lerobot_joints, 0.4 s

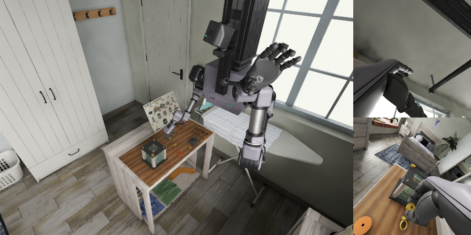R joints -54 23 104 -17 -16 46, 149 -388 180, -1 0 -100, 99 -13 -1, 16, tips 15 29 124, 22 59 125, 5 61 125, -12 42 56, -28 40 51. L joints 65 18 125 150 55 -150, 512 331 1127, 86 44 25, 36 -18 -92, 96, tips 15 12 123, 26 -105 124, 5 -106 125, -16 -106 122, -40 -102 103. Torso joints 760. Base. Camera 979 482 1322, -58 -55 -61, -69 72 0
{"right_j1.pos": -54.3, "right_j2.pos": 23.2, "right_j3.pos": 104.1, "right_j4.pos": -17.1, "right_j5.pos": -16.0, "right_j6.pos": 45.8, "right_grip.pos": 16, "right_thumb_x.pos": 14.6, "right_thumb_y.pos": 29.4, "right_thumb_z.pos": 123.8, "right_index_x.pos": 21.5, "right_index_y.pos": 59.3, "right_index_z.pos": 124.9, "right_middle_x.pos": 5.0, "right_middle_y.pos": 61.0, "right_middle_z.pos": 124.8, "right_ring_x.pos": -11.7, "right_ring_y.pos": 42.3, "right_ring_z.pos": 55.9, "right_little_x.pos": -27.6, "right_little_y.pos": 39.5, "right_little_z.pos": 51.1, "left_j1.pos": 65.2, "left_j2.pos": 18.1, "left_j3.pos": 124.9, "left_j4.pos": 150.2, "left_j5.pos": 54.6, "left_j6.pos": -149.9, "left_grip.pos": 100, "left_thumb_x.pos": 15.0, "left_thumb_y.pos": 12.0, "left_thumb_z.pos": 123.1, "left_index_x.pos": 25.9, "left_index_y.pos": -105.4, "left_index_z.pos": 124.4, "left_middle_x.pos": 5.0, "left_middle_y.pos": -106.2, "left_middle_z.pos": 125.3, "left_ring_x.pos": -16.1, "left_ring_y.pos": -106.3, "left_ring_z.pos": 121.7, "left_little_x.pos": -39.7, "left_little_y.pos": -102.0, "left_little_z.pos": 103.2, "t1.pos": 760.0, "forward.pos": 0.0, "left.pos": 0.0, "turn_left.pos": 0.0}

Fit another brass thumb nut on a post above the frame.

{"right_j1.pos": -52.7, "right_j2.pos": 36.4, "right_j3.pos": 112.3, "right_j4.pos": 37.9, "right_j5.pos": -20.5, "right_j6.pos": -17.2, "right_grip.pos": 1, "right_thumb_x.pos": 17.2, "right_thumb_y.pos": 48.6, "right_thumb_z.pos": 117.7, "right_index_x.pos": 20.6, "right_index_y.pos": 49.3, "right_index_z.pos": 121.3, "right_middle_x.pos": 5.0, "right_middle_y.pos": 51.0, "right_middle_z.pos": 120.6, "right_ring_x.pos": -11.6, "right_ring_y.pos": 42.3, "right_ring_z.pos": 55.8, "right_little_x.pos": -27.4, "right_little_y.pos": 39.6, "right_little_z.pos": 51.1, "left_j1.pos": 65.2, "left_j2.pos": 18.1, "left_j3.pos": 124.9, "left_j4.pos": 150.3, "left_j5.pos": 54.6, "left_j6.pos": -149.9, "left_grip.pos": 100, "left_thumb_x.pos": 15.0, "left_thumb_y.pos": 12.0, "left_thumb_z.pos": 123.1, "left_index_x.pos": 25.9, "left_index_y.pos": -105.4, "left_index_z.pos": 124.4, "left_middle_x.pos": 5.0, "left_middle_y.pos": -106.2, "left_middle_z.pos": 125.3, "left_ring_x.pos": -16.1, "left_ring_y.pos": -106.3, "left_ring_z.pos": 121.7, "left_little_x.pos": -39.7, "left_little_y.pos": -102.0, "left_little_z.pos": 103.2, "t1.pos": 760.0, "forward.pos": 0.0, "left.pos": 0.0, "turn_left.pos": 0.0}
